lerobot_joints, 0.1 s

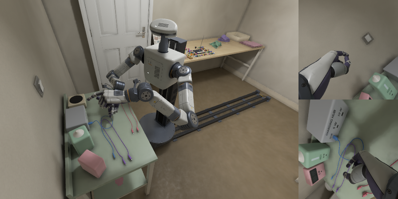R joints 41 30 -57 120 -154 76 0, 542 -4 859, 59 77 -24, 22 -44 -87, 7, tips 15 32 124, 16 63 125, 6 43 74, -10 40 66, -22 39 60. L joints 63 41 -32 103 61 -55 10, 656 153 1132, 53 -36 -77, -63 43 -64, 0, tips 33 -78 94, 29 -110 121, 5 -40 63, -10 -37 59, -22 -37 54. Torso joints 611. Base. Camera 836 627 1598, -55 -51 -66, -71 70 5
{"right_j1.pos": 40.7, "right_j2.pos": 30.0, "right_j3.pos": -57.1, "right_j4.pos": 119.9, "right_j5.pos": -154.0, "right_j6.pos": 76.3, "right_j7.pos": 0.5, "right_grip.pos": 7, "right_thumb_x.pos": 14.8, "right_thumb_y.pos": 31.6, "right_thumb_z.pos": 123.9, "right_index_x.pos": 15.5, "right_index_y.pos": 63.3, "right_index_z.pos": 125.0, "right_middle_x.pos": 6.4, "right_middle_y.pos": 43.2, "right_middle_z.pos": 73.9, "right_ring_x.pos": -9.9, "right_ring_y.pos": 39.9, "right_ring_z.pos": 66.1, "right_little_x.pos": -21.5, "right_little_y.pos": 39.2, "right_little_z.pos": 59.5, "left_j1.pos": 62.9, "left_j2.pos": 41.4, "left_j3.pos": -31.7, "left_j4.pos": 103.4, "left_j5.pos": 61.4, "left_j6.pos": -55.3, "left_j7.pos": 10.1, "left_grip.pos": 0, "left_thumb_x.pos": 32.7, "left_thumb_y.pos": -78.1, "left_thumb_z.pos": 94.5, "left_index_x.pos": 28.7, "left_index_y.pos": -109.9, "left_index_z.pos": 121.5, "left_middle_x.pos": 4.9, "left_middle_y.pos": -40.1, "left_middle_z.pos": 63.5, "left_ring_x.pos": -10.1, "left_ring_y.pos": -37.4, "left_ring_z.pos": 59.0, "left_little_x.pos": -22.0, "left_little_y.pos": -37.3, "left_little_z.pos": 54.2, "t1.pos": 610.6, "forward.pos": 0.0, "left.pos": 0.0, "turn_left.pos": 0.0}

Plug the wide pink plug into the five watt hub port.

{"right_j1.pos": 42.8, "right_j2.pos": 29.0, "right_j3.pos": -61.6, "right_j4.pos": 120.6, "right_j5.pos": -157.5, "right_j6.pos": 77.6, "right_j7.pos": -4.3, "right_grip.pos": 7, "right_thumb_x.pos": 14.7, "right_thumb_y.pos": 31.6, "right_thumb_z.pos": 124.0, "right_index_x.pos": 15.3, "right_index_y.pos": 64.0, "right_index_z.pos": 124.7, "right_middle_x.pos": 6.4, "right_middle_y.pos": 43.5, "right_middle_z.pos": 73.8, "right_ring_x.pos": -10.0, "right_ring_y.pos": 39.9, "right_ring_z.pos": 65.8, "right_little_x.pos": -21.5, "right_little_y.pos": 39.3, "right_little_z.pos": 59.4, "left_j1.pos": 62.8, "left_j2.pos": 41.4, "left_j3.pos": -31.8, "left_j4.pos": 103.5, "left_j5.pos": 61.3, "left_j6.pos": -55.4, "left_j7.pos": 10.2, "left_grip.pos": 0, "left_thumb_x.pos": 32.6, "left_thumb_y.pos": -77.8, "left_thumb_z.pos": 94.0, "left_index_x.pos": 28.7, "left_index_y.pos": -110.1, "left_index_z.pos": 121.4, "left_middle_x.pos": 4.9, "left_middle_y.pos": -40.1, "left_middle_z.pos": 63.4, "left_ring_x.pos": -10.2, "left_ring_y.pos": -37.7, "left_ring_z.pos": 59.3, "left_little_x.pos": -21.8, "left_little_y.pos": -37.3, "left_little_z.pos": 54.0, "t1.pos": 610.6, "forward.pos": 0.0, "left.pos": 0.0, "turn_left.pos": 0.0}
